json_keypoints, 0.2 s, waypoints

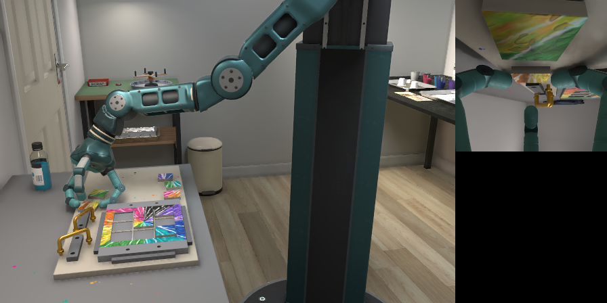R 348 -494 735, 66 19 -73, 11 93 35, 51, tips 0 -33 138, 30 17 138, -28 16 138. Base. Camera 1083 68 1150, -90 -29 -32, -30 95 -1
{"arm": {"points": [269.0, -516.5, 822.7, 344.2, -526.6, 723.2, 352.1, -460.8, 747.6], "thumb": [0.0, -33.5, 138.4], "index": [29.8, 17.2, 138.4], "middle": [-28.5, 16.4, 137.8]}, "base": [0.0, 0.0, 0.000]}

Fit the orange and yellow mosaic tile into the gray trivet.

{"arm": {"points": [269.3, -517.3, 820.0, 344.6, -527.5, 720.6, 352.5, -461.9, 744.8], "thumb": [0.0, -33.5, 138.3], "index": [29.6, 17.1, 138.3], "middle": [-28.6, 16.1, 137.6]}, "base": [-0.4, 0.0, 0.000]}
